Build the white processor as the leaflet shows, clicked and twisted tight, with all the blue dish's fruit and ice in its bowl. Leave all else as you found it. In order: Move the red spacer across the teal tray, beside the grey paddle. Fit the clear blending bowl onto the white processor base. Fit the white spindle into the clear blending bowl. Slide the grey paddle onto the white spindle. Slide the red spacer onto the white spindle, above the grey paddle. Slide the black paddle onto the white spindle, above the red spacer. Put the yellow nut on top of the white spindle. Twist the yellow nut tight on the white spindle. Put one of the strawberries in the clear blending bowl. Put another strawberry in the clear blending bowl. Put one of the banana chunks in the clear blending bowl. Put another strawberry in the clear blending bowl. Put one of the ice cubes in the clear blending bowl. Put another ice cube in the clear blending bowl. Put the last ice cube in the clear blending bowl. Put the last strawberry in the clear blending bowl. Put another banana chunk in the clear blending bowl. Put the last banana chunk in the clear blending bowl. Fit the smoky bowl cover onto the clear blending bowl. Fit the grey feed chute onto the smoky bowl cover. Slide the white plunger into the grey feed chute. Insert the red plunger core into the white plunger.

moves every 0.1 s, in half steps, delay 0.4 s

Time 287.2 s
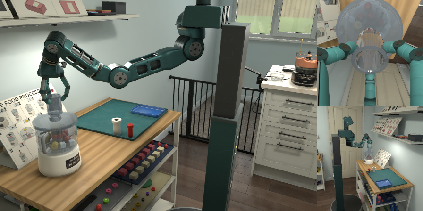C520 R395594515500600500571500429050t500466652i528516651m470517651e459572525

R499520501i463479477m538476475
R499520501i463479477m538476475
R500520500i463480478m538476476
R500518500m538476476
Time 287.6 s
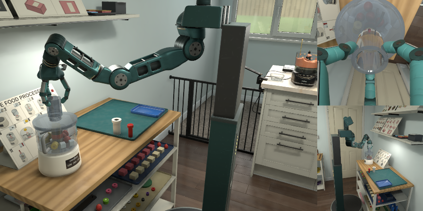C520 R395598515499600499571500429050t500467652i528516651m470517651e460574526

R500518500m538476476
R500526500i463480478m538476476
R500532500i463480478m538476476
R500532500i463479477m538478477
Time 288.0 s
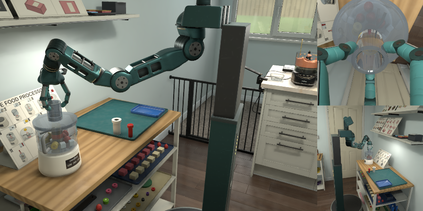C520 R395601515499600499571500429050t500467651i528516651m470517651e461576526

hold
R500520500
R500510500
R500500500
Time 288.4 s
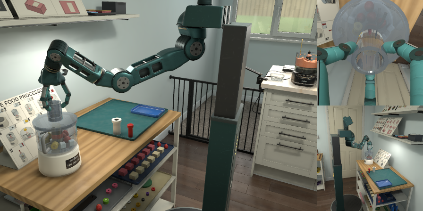C520 R395602515497600499571501429050t500466651i528516651m470517651e461577526

R500490500
R500490500
hold
R501490501
hold
